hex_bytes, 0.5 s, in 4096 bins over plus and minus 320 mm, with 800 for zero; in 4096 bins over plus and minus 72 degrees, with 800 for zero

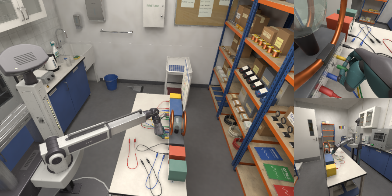R 160 1121 994, 48 87 14, -11 21 -97, 0, tips 18 36 104, 19 57 103, 7 33 70, -8 29 64, -17 31 57. Base. Camera 1152, 0 59 81, 100 -1 0

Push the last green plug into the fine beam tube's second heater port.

8157FF80B800800800FFF8028177F08047EE7EF800800800800800800800800800800800800
